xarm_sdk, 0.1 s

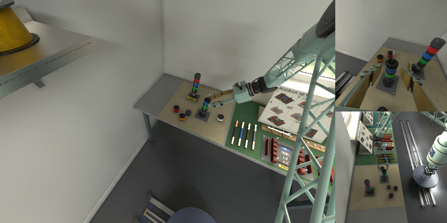R 804 288 180, -17 76 -63, 97 23 0, 73. Camera 48 248 873, 56 31 -77, 48 -87 0
arm.set_servo_cartesian([804.3, 287.9, 179.5, 179.9, -50.8, 103.2])
arm.set_gripper_position(353)

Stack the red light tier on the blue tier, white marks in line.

arm.set_servo_cartesian([802.3, 260.3, 181.5, 179.9, -50.8, 98.2])
